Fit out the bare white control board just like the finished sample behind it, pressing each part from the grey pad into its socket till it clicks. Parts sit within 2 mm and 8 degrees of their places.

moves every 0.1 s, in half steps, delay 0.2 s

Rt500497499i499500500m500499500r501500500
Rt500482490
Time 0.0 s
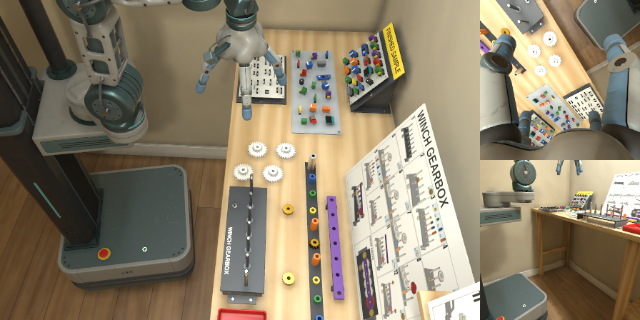C554 R500661424500600500488500599160t500407658i593500658m500593658r407500658e430604426

Rt500475485i483500505m500483505r517500505
Rt500476484i483500505m500483505r517500505
Rt500482486i483500505m500483505r517500505
Ri483500503m500483503r517500503
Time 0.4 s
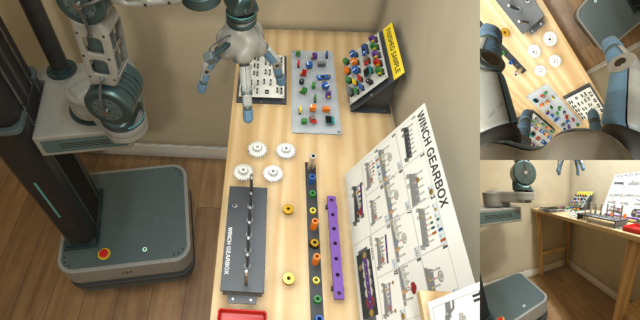C554 R500660424500600500488500599160t500383644i582500661m500582661r418500661e430604426

Ri483500502m500483502r517500502
Ri482500502m500482502r518500502
Ri483500501m500483501r517500501
Ri483500500m500483500r517500500
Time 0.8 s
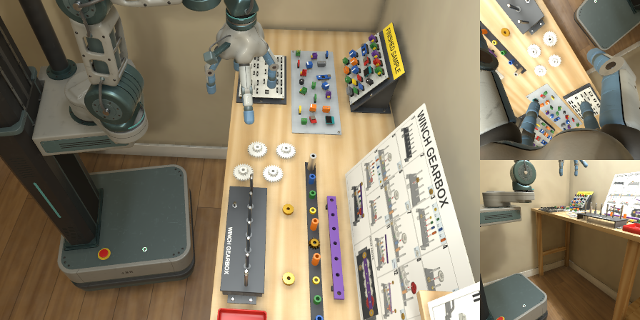C554 R500660424500600500488500599160t500374636i563500664m500563664r437500664e430604426

Ri483500499m500483499r517500499
Ri483500498m500483498r517500498
Ri483500497m500483497r517500497
Ri483500497m500483497r517500497
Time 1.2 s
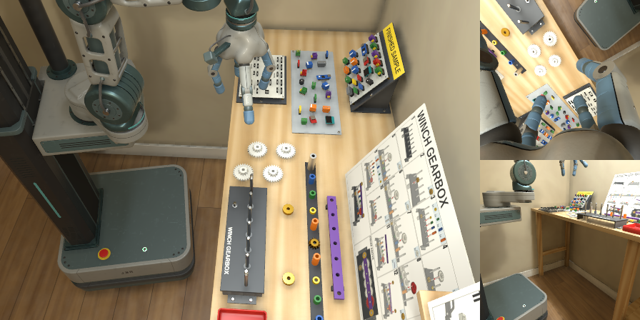C554 R500661424500600500488500599150t500374636i543500664m500543664r457500664e430604426

Ri484500496m500483496r516500496 B505500505
Ri488500496m500484495r512500496 B518500518
Ri492500496m500484494r508500496 B533501534
Rm500484493 B543502545
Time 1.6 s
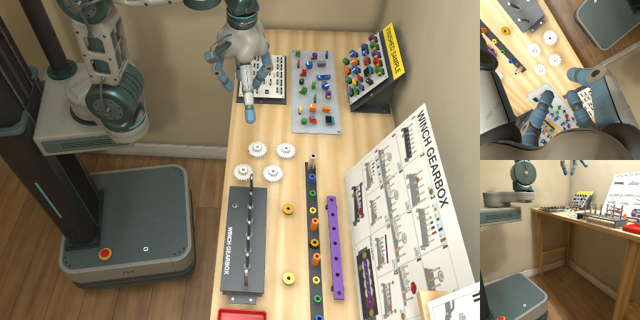C554 R504660426500600500486500599131t500373636i525500660m500523660r476500660e434604427

R504500505m500485493 B545502546
R499498503m500485492 B539501538
Rm500486491 B527501525
Rm500486490
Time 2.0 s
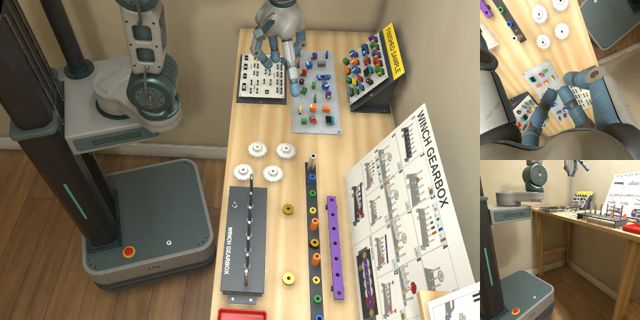C554 R526661447500600500473500596113t500373636i520500657m500505652r480500657e456604438

R496498495m500487490
Rm500488489
Rm500488489
Rm500491490
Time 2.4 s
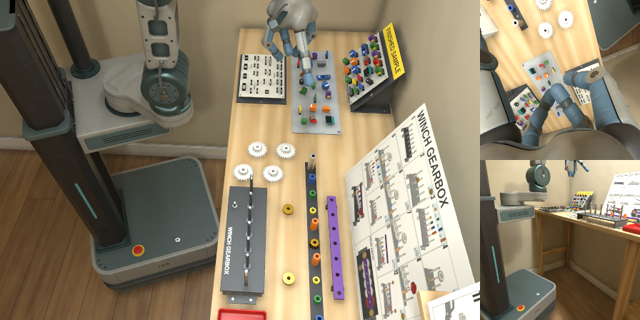C554 R528660449500600500471500596097t500373636i520500657m500490640r480500657e459604439

Rm500494492
Rm500497494
Rm500498495
Rm500498495
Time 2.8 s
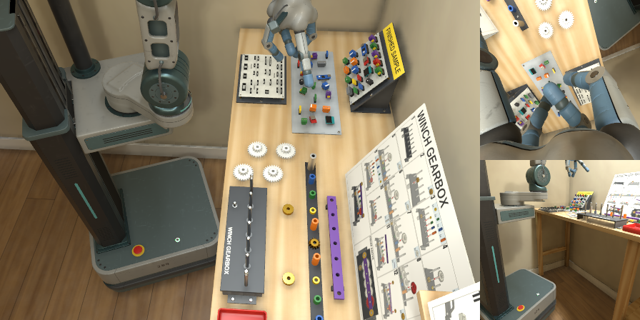C554 R528660449500600500471500596088t500373636i520500657m500481630r480500657e459604439

Rm500498495
Rm500499495
R504502498500504500500m500499495e501502487
R504508500500510500500m500499495e498504470
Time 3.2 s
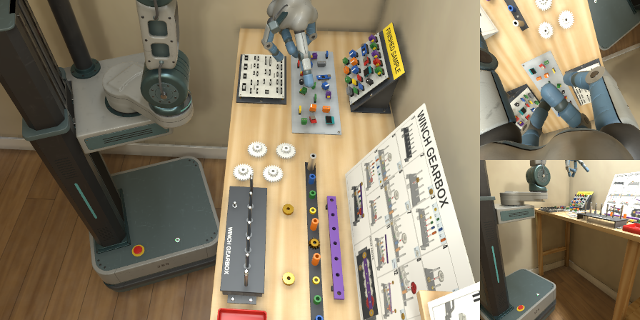C554 R528660449500600500471500596086t500373636i520500657m500479624r480500657e459604439

R503512501500514500500m500499495e496504476
R503516503500524500500m500499494e501502491
R515530505499544498500m500499494e509502501
R523548503499562498500m500499494e515502505
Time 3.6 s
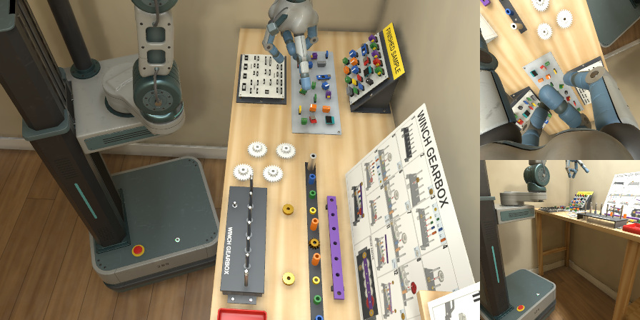C554 R529663449499600500483500599085t500373636i520500657m500478618r480500657e459605435

R526560504500578500500m500500494
R528568506500590500500m500500495
R531574507500596500500
R531574507501600497500
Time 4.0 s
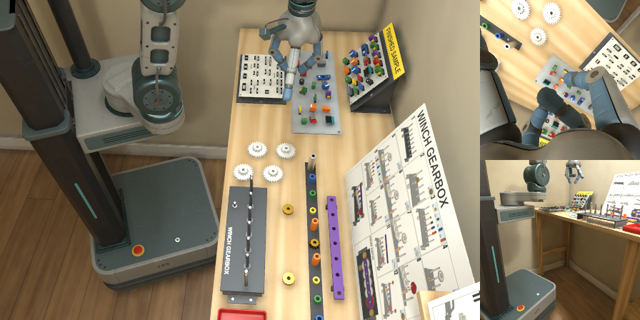C554 R535675450499600500538501592084t500373636i520500657m500477611r480500657e464606437

R531574507501600497500
R530572505499594498500
R528570506499586498500
R524570505500576500500
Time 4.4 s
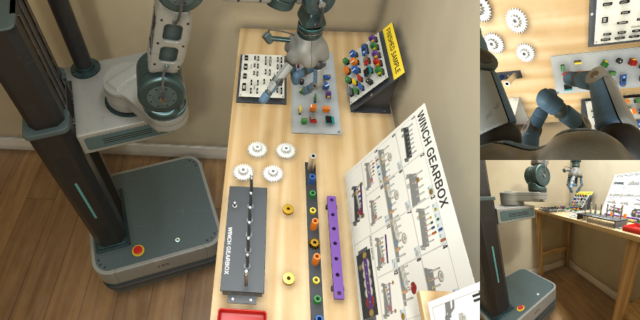C554 R541692452500600500591500542084t500373636i520500657m500477610r480500657e473607440

R517570504502560499500
R512566502501540497500
R506554500499520498500
R502542499499508498500
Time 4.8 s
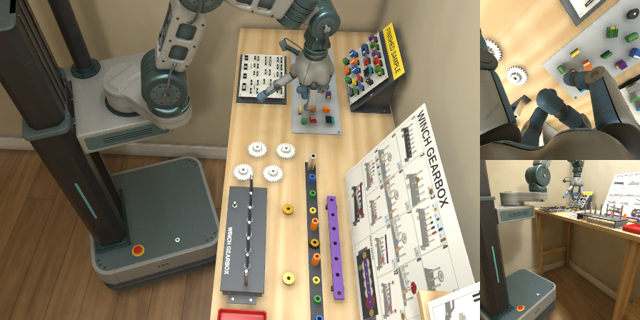C554 R546707452500600500600500498084t500373636i520500657m500477610r480500657e482610443

R500530500
R500518500
R500508500
hold
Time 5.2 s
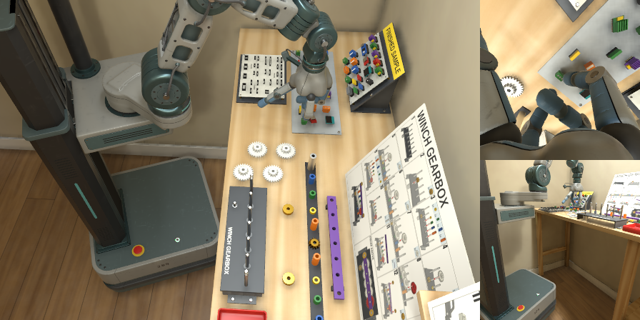C554 R546714452500600500600500494084t500373636i520500657m500477610r480500657e485612443

hold
R500510500
R500522500500498500500
R500530500
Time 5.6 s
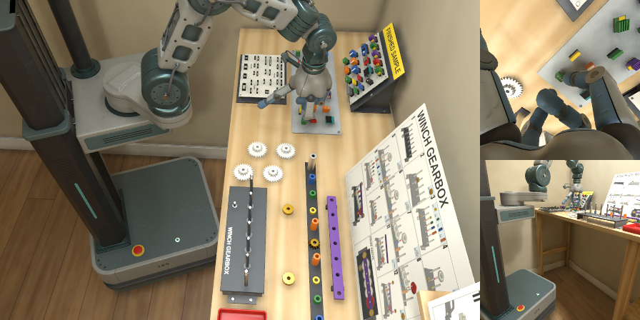C554 R546715452500600500600500494084t500373636i520500657m500477610r480500657e485612443

R500532500
R500526500
R501516502
R500508500e502508495
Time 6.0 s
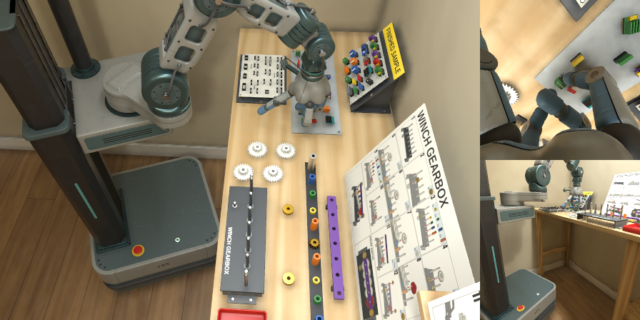C554 R546722452500600500600500495084t500373636i520500657m500477610r480500657e488614444

hold
hold
hold
Ri493500500r507500500
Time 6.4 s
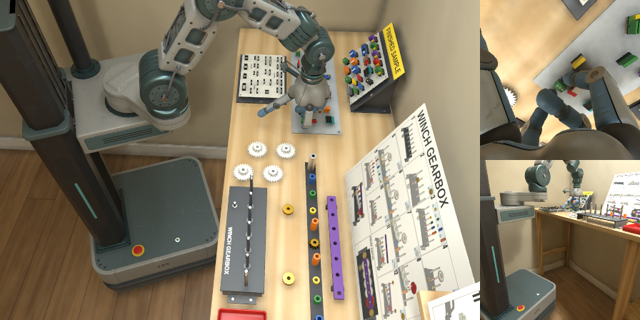C554 R546723452500600500600500495084t500373636i520500657m500477610r480500657e488615443

Ri485500493r515500493
Ri485500493r515500493
Ri485500492r515500492
Ri486500492r514500492
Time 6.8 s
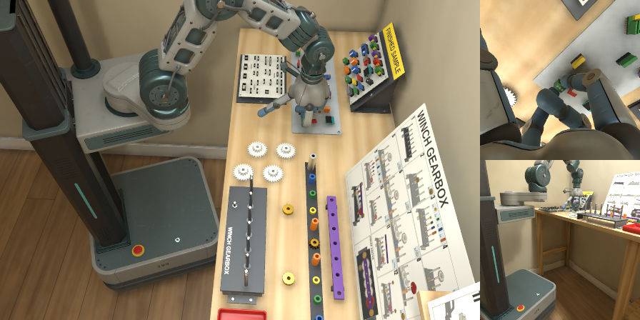C554 R546723452500600500600500495084t500373636i513500655m500477610r487500655e488615443

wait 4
R500488500
R498474501
R498460501
R497456503501504502500
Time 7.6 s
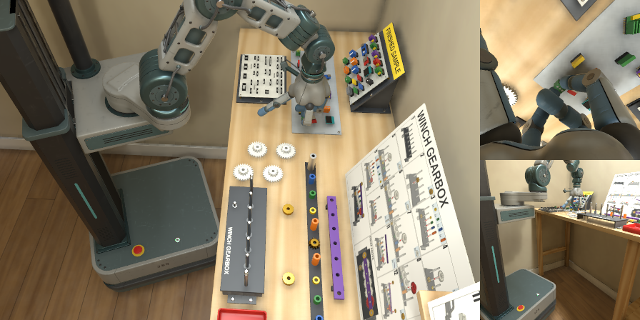C554 R546720452500600500600500495084t500373636i513500655m500477610r487500655e487614443

R485462517501516502500
R470474536500534500500
R448486558500554500500
R435496573500568500500
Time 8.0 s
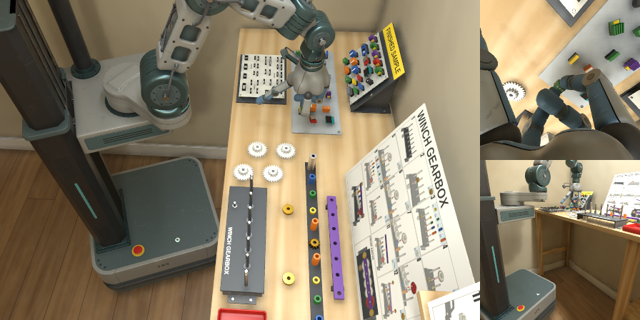C554 R542712456500600500598500482084t500373636i513500655m500477610r487500655e481610444

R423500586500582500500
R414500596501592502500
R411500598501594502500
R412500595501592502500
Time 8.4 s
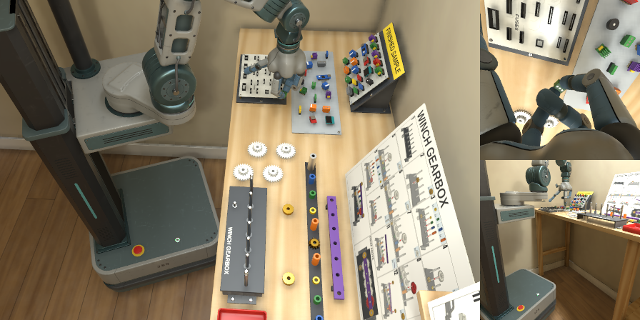C554 R526712475501600500571499430084t500373636i513500655m500477610r487500655e471606450

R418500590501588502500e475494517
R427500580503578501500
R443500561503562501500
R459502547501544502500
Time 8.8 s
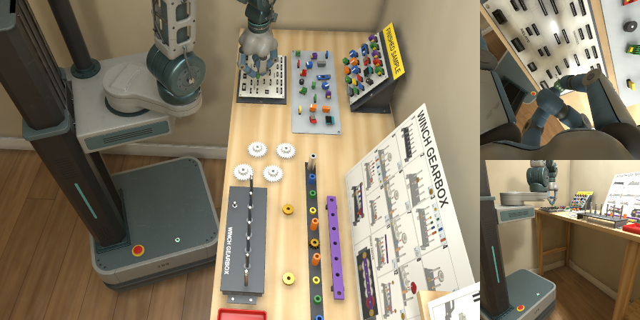C554 R509712494501600500514499401084t500373636i513500655m500477610r487500655e465604454

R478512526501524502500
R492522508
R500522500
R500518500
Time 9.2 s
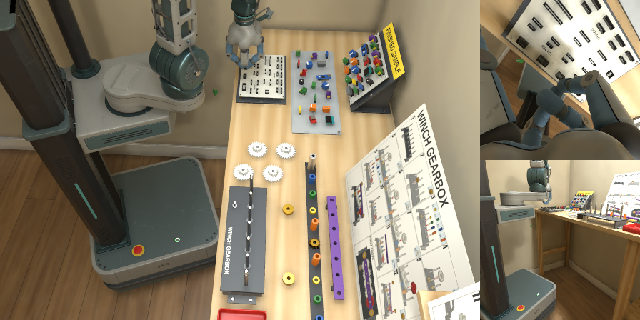C554 R503714500501600500493500400084t500373636i507500652m500477610r493500652e465604458

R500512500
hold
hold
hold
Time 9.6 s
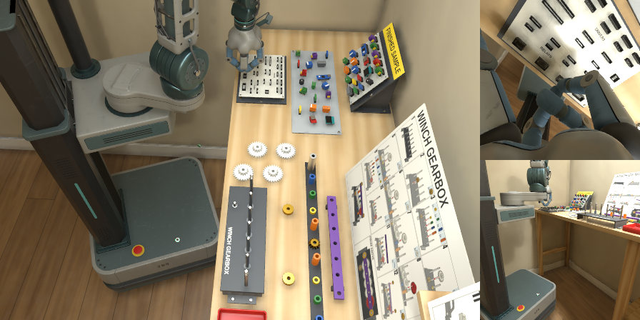C554 R503717500500600500493500400084t500373636i507500652m500477610r493500652e467605459

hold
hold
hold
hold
